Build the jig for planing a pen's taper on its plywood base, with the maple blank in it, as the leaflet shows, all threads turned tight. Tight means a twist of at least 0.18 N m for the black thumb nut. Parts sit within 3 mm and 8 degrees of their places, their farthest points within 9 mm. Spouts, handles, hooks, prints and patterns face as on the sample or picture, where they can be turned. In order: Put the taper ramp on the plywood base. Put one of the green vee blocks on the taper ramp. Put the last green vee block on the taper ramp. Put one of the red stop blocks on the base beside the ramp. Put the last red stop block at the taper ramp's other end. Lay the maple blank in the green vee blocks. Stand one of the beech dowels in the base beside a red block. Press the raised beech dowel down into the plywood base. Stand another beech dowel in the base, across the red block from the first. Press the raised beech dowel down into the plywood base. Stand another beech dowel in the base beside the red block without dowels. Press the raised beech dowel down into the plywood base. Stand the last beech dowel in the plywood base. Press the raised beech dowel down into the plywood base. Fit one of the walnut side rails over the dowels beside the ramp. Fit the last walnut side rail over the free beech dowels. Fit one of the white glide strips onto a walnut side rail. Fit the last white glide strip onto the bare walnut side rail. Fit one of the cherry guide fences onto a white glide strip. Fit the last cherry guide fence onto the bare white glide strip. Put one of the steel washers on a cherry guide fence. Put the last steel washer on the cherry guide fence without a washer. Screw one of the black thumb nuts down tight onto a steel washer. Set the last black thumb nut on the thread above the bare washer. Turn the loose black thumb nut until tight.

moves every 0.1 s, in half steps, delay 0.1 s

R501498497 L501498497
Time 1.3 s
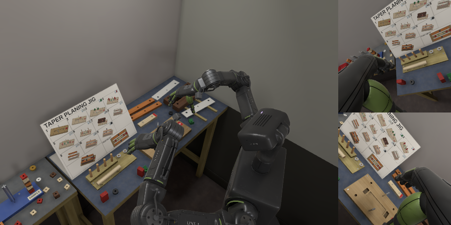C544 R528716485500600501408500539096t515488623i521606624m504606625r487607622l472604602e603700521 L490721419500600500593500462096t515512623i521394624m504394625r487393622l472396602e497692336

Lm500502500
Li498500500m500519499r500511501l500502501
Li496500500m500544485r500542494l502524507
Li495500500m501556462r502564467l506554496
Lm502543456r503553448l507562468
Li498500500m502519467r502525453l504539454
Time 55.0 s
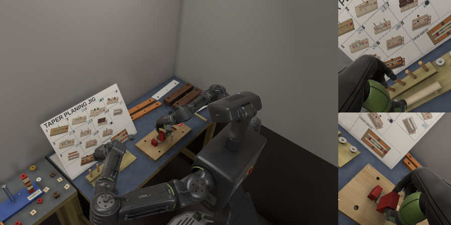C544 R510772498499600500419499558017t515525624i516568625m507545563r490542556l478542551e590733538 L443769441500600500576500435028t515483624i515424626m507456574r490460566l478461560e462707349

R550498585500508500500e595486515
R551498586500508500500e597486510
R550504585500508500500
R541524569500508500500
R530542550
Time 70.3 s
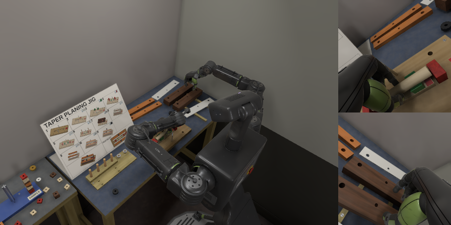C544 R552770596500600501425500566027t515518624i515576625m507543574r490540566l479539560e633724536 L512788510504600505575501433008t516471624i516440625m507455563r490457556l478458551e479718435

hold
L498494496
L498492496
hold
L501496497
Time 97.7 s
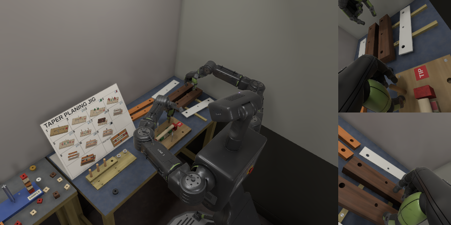C544 R552770596500600501425500566027t515518624i515576625m507543574r490540566l479539560e633724536 L521782535499600500456500410016t515475624i516431625m506457575r490460566l479461560e487727441

hold
L501510497m500500499
L502522499
L500524500499500498500
L499520498
L499518494
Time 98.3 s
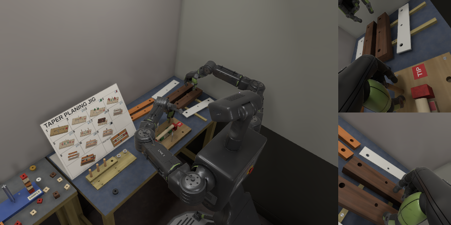C544 R552770596500600501425500566027t515518624i515576625m507543574r490540566l479539560e633724536 L520787535500600499457500410016t515475624i516431625m506457574r490460566l479461560e488731442

L499518494
L498522492
L496530491
L496538491
L493544490m499499504
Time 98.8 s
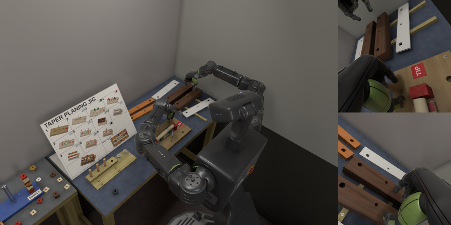C544 R552770596500600501425499566027t515518624i515576625m507543574r490540566l479539560e633724536 L521789536500600502456502410016t515475624i516431625m507457569r490460566l479461560e488732442

Lm499499505
L495538489
Lm500499508
Lm500499509
L495530489t500502500i500498500m500499510
L495496489m499499511
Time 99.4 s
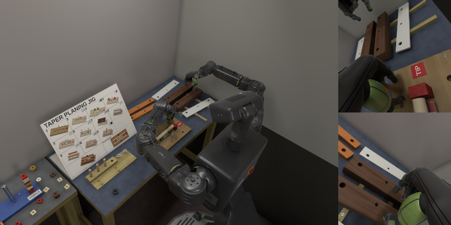C544 R552770596500600501425499566027t515518624i515576625m507543574r490540566l479539560e633724536 L521789536500600503456502410017t515475624i515431625m506456568r490460566l479461560e488733442

L498460492m499499512e498466505
L501440497m499500509e500462504
L499438489498498501500m500501500e494468496
L475452465500488500500m500500497e466470474
Re496508502 L448466445500478500500i499500500e442468452
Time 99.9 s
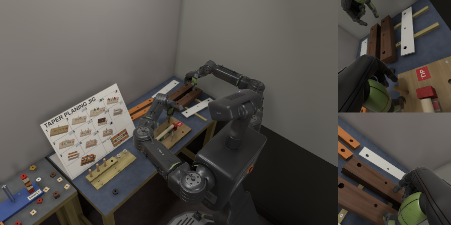C544 R552770596500600501425500566027t515518624i515576625m507543574r490540566l479539560e633723536 L520779534500600499458499409019t515477624i516429626m506456579r490460566l479461560e486726441

L431474433500470500500m500501498e436464437
L426480426499468498500m500501498
L426478426500468500500
L429486427498466501500
L426488426499466498500
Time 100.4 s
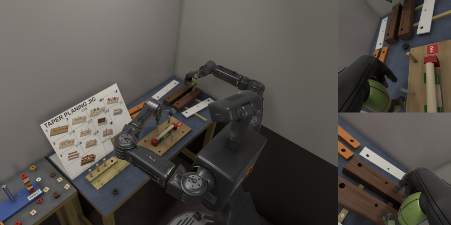C544 R552770596500600501425500566027t515518624i515576625m507543574r490540566l479539560e633724536 L500772515499600500486500401019t515477624i515429626m506457575r490460566l479461560e469717423

L423490425499466498500e464484426
L425496425498466501500e471482428
L425498425498466501500e475490428
L425500425500468500500e479498426
L424496427500468500500e482496424
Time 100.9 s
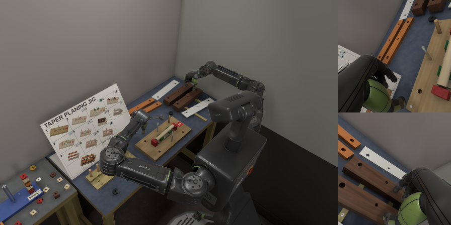C544 R552770596500600501425500566027t515518624i515576625m507543574r490540566l479539560e633724536 L479771495500600500519500402019t515477624i515429626m506457575r490460566l479461560e459713401

L426500426500466500500e488500431
L426500426500466500500e491500429
L425502425498466501500
L425504425498468501500
L424506427500468500500
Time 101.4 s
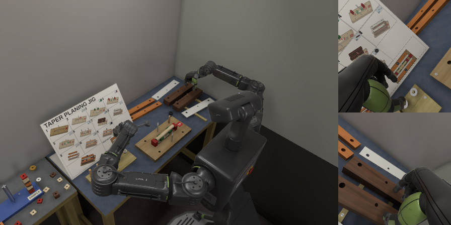C544 R552770596501600501425500566027t515518624i515576625m507543574r490540566l479539560e633724536 L458772475500600500549500413019t515477624i515429626m506457575r490460566l479461560e456713380

L427506428500466500500
L430506429500466500500e506502446
L434508434500470500500e508498455
L450510450498478501500e505502469
L470512470498488501500
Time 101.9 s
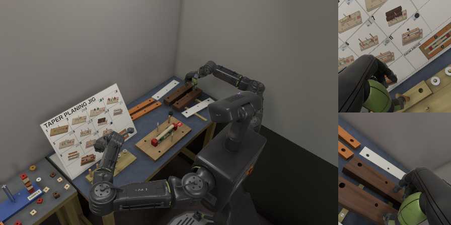C544 R552770596501600501425500566027t515518624i515576625m507543574r490540566l479539560e633725536 L438775455500600500574500433019t515477624i515429626m506457575r490460566l479461560e457715362

L487506486500494500500
hold
hold
hold
hold
L502518499t500496501i500506500
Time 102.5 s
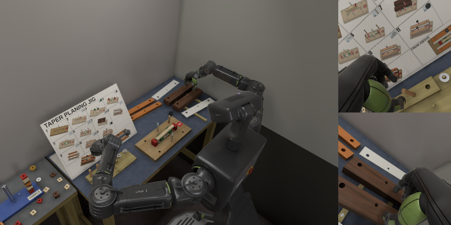C544 R552770596501600501425500566027t515518624i515576625m507543574r490540566l479539560e633724536 L436776454500600500576500435019t515477624i515429626m506457575r490460566l479461560e458716361

L500538500
L500542500t500496500i500506500
L501536497t499494500i500506500
L501522497t499494500i500506500
Lt500495500i501506500
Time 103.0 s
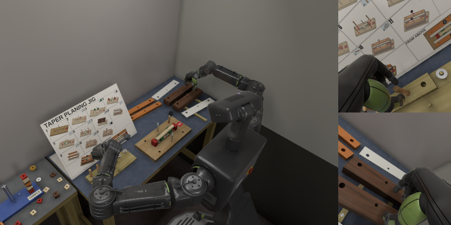C544 R552770596501600501425500566027t515518624i515576625m507543574r490540566l479539560e633724536 L436785454500600500576500435008t515470625i515438626m506457575r490460566l479461560e457720362

Lt500495500i501506500
Lt500494500i501506500
Li500506500
Lt500497498i500504498m500500499
Lt501493497i501509496m501500497r500500498l500499498
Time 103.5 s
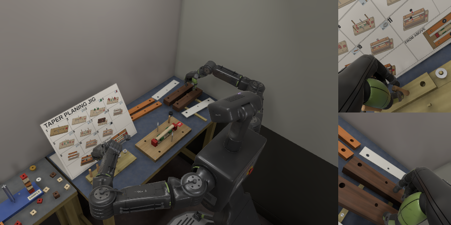C544 R552770596500600501425500566027t515518624i515576625m507543574r490540566l479539560e633724536 L436785454500600500576500435002t515466625i516443627m506457574r490460566l479461560e457720362

Lt502491497i502510496r500500497l501500497
L501496497t502489497m500500497
L501482497t501490497m500500497r500500497l501500497
L504466498500502500500m500500497r500500497
L517462508498506501500m500500497l500500497
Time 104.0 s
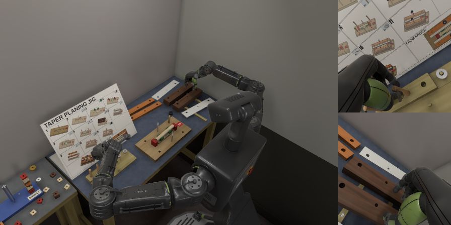C544 R552770596501600501425500566027t515518624i515576625m507543574r490540566l479539560e633724536 L436783454500600500576500435000t515465624i516444626m506456570r490460562l480461556e457720362

L535462519500512500500m500500497r500500497l500500498
L558464535500522500500e497478526
L577468546500528500500m500500497r500499497l500499498
L586468553500530500500
L587468554500530500500t502491498m500500497l500499498
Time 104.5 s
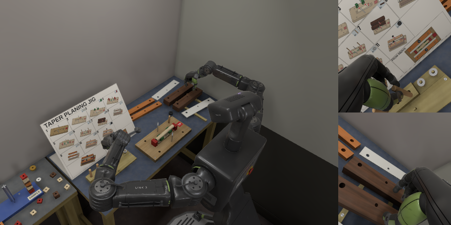C544 R552770596501600501425500566027t515518624i515576625m507543574r490540566l479539560e633724536 L453772465500600499560500420000t515465624i516444626m506456566r491459558l479460553e456714370

L586472553500532500500r499499498
L588476552500532500500e499480555
L591484553502532499500m500499498r499499499l500499499
L591490553502532499500
L589496553499532498500
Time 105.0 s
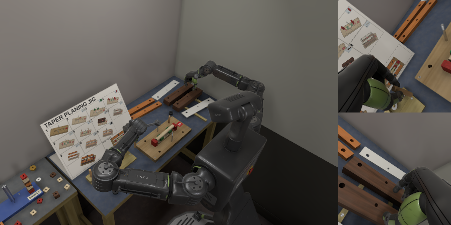C544 R552770596501600501425500566027t515518624i515576625m507543574r490540566l479539560e633724536 L475768479499600500536500407001t515465625i516444626m506456563r490458556l478459551e456711383

L589498553500532500500r500498499e513494576
L589498553502532499500
L589498553502532499500
L591502553502532499500
L588504552500532500500e533504580
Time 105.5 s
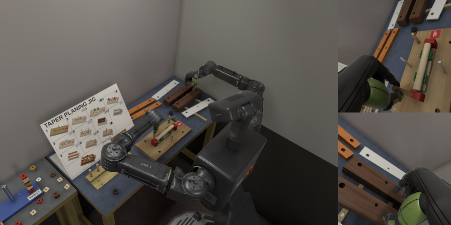C544 R552770596501600501425500566027t515518624i515576625m507543574r490540566l479539560e633724536 L502768497499600500503500400001t515465625i516444626m506455562r490457556l478459551e462711408

L588510552500532500500e535506576
L588516552502532499500e539516574
L588520552502532499500e546522576
L584522552502532499500e552522573
L582524548502530499500
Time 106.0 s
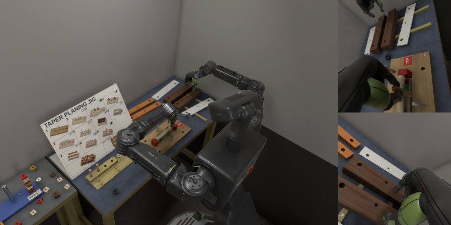C544 R552770596501600501425500566027t515518624i515576625m507543574r490540566l479539560e633724536 L527773512499600499471499404001t515465625i516444626m506455562r490457556l478459551e474715429

L576522544502526499500e551538558
Re496500502 L557520533502520499500e543552544
L535518519502514499500e531554528
L514510507e514530511
L504500498e508506507
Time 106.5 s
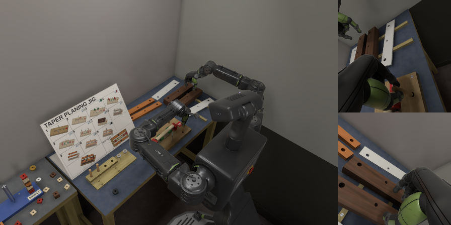C544 R552770596500600501425499566027t515518624i515576625m507543574r490540566l479539560e633724536 L540778521500600499456499410001t515465625i516444626m506455562r490457556l478459551e483724438

Le504506503
hold
hold
hold
hold
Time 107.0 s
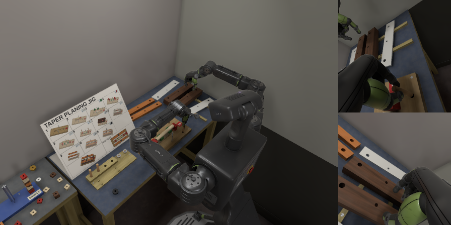C544 R552770596501600501425500566027t515518624i515576625m507543574r490540566l479539560e633723536 L540779521500600500456500410001t515465625i516444626m506455562r490457556l478459551e483725438

hold
L498496496
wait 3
L501500497501500502500
L500502496
L502506495503500501500
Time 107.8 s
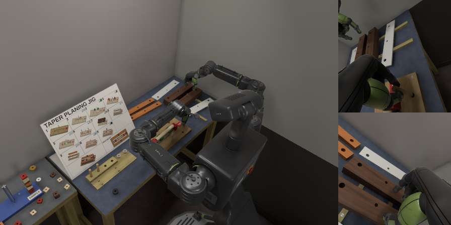C544 R552770596500600501425500566027t515518624i515576625m507543574r490540566l479539560e633723536 L540779521499600500456500410001t515465625i516444626m506455562r490457556l478459551e483725438

L500508496
L500508496
L500508496
L501506497
hold
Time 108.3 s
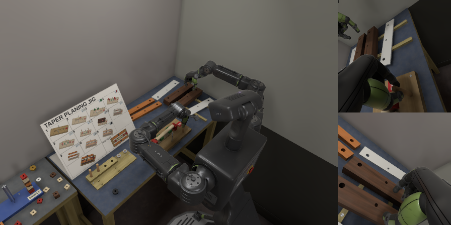C544 R552770596500600501425500566027t515518624i515576625m507543574r490540566l479539560e633723536 L540781520499600501456501410001t515465625i516444626m506455562r490457556l478459551e483727438

L500498496
hold
L501498497
hold
hold
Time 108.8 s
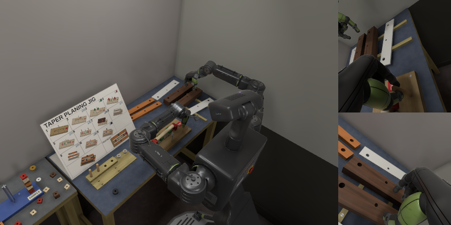C544 R552770596500600501425500566027t515518624i515576625m507543574r490540566l479539560e633723536 L540781520499600501456501410002t515466625i516443626m506455562r490457556l478459551e483727438

hold
Lt501495498i500505498
Lt500499500i500501500
Lt500502500i500498500
Lt500504500i500496500
Lt500509499i499490499m500500502r500501502l500501501
Lt500510499i499488499m500501505r500502504l500501503
Lt500506500i499491500m500501504r500504505l500501503
Lt500502500i499496500m500501507r500502506l501501506
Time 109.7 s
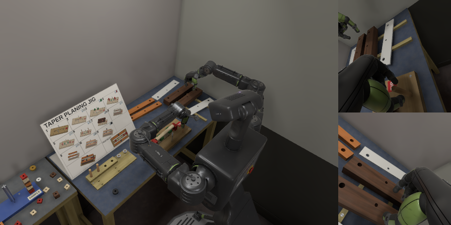C544 R552770596500600501425500566027t515518624i515576625m507543574r490540566l479539560e633723536 L540781520499600501456500410016t515475624i515433625m506456566r490458558l478460553e483727438

Lm500501506l500500504
Lt500499500i500501500m500500503l500500503
Lm500500502r500500502l500500502
Lm500500502r500500502
Lr500500502
L502500490m500500502r500500502l501500501
L505508478498500501500m500499502
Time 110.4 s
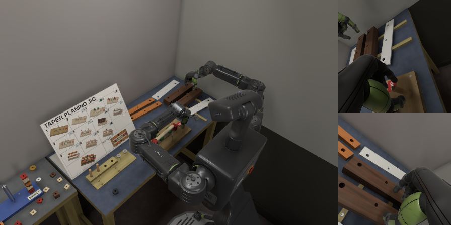C544 R552770596500600501425500566027t515518624i515576625m507543574r490540566l479539560e633723536 L540781520499600501456501410016t515475624i515431625m507457573r490460565l478460558e483727438

L506516475497500499500e497526495
L504518485l500501501e499534494
L501516493e504528498
L498518496
L497524499m499500501
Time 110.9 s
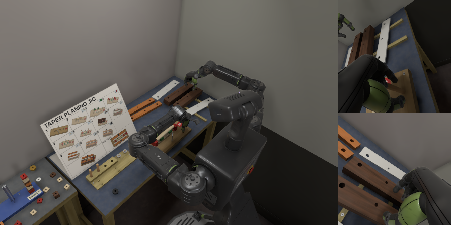C544 R552770596500600501425500566027t515518624i515576625m507543574r490540566l479539560e633723536 L541784517500600501456500410017t515475624i515431625m507456573r490460566l479461560e482733436

L497528499m499500502
L498532496
L497536493
L497540493m500500506
L497540493e509528500
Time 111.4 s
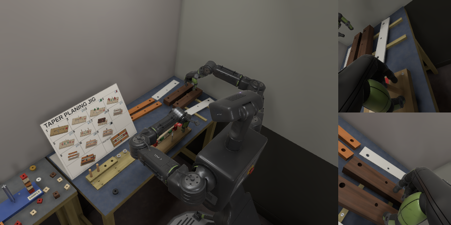C544 R552770596500600501425499566027t515518624i515576625m507543574r490540566l479539560e633723536 L542788518500600502456501410016t515475624i515432625m506457570r490460566l479461560e482735436

L497536493m500500507e508530498
L496532491m500499506
L496532491m500499507
hold
Lm499500509
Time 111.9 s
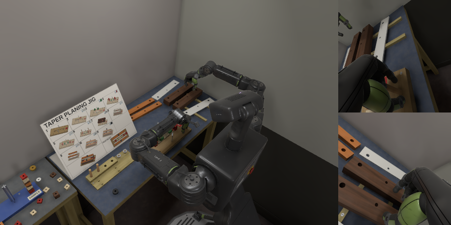C544 R552770596500600501425499566027t515518624i515576625m507543574r490540566l479539560e633723536 L542789518500600503456502410016t515475624i515432625m507457569r490460566l479461560e483737436

L496514491t500502500i500498500m499500510
L495478489m499499511
L496450491m500498509
L499436494m500498502
L486444484500496500500m500499497
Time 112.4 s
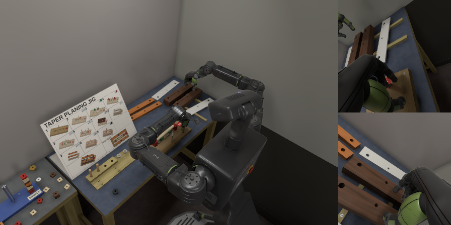C544 R552770596501600501425500566027t515518624i515576625m507543574r490540566l479539560e633723536 L541782517499600500456500410019t515477624i515429625m506456580r490460566l479461560e482734436

L455456466500484500500m500499496
L426464451500476500500m500500497e447472448
L412470444500472500500m500501498e444474438
L411474442498470501500
L411476442500470500500
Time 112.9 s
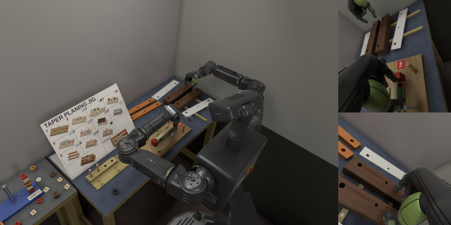C544 R552770596501600501425500566027t515518624i515576625m507543574r490540566l479539560e633723536 L522771505499600500477500403019t515477624i515430625m506456575r490460566l479461560e468726421

L413478441500470500500m500500499
L410482440498470501500
L409486441498470501500
L409492441500470500500e475494423
L410498440500470500500e479490422
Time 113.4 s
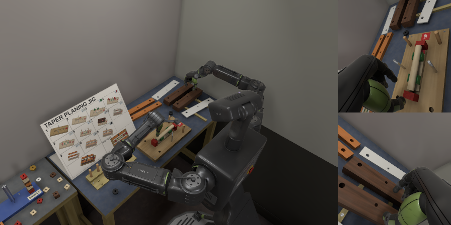C544 R552770596500600501425500566027t515518624i515576625m507543574r490540566l479539560e633723536 L499768490499600500503500400019t515477624i515430625m506456574r490460566l479461560e460725403

L408500439500470500500e484496419
L410498438498470501500e490498425
Re496498502 L409496441500468500500
L410502440499468498500
L409498441500470500500
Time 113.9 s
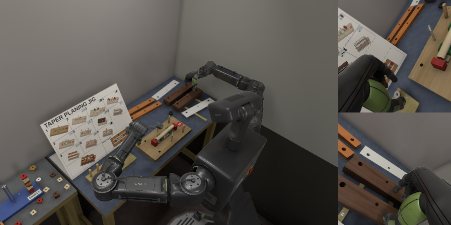C544 R552769596500600501425499566027t515518624i515576625m507543574r490540566l479539560e633723536 L471767473500600500536500407020t515477624i515430625m506456574r490460566l479461560e455723376

L410508438498470501500
L409508441498470501500
L409512443500470500500
L409514441501470502500
L411514442501470502500
